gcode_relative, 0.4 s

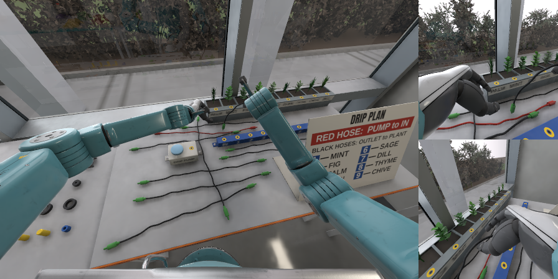R 660 -172 173, 63 31 -72, 42 -91 -2, 18, tips 15 24 124, 16 70 125, 6 44 75. L 652 0 118, 25 -60 -76, -96 -23 -14, 20, tips 15 -23 124, 15 -72 126, 6 -44 74. Base. Head 0 50. Camera 146 0 556, 64 0 -77, 0 -100 0

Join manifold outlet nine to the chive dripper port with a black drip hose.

T1 G91 G1 X0.4 Y5.1 Z-5.0 A0.0 B0.0 C0.8 S18.4
T2 G91 G1 X9.1 Y-6.7 Z-49.1 A-5.3 B4.5 C2.1 S19.4
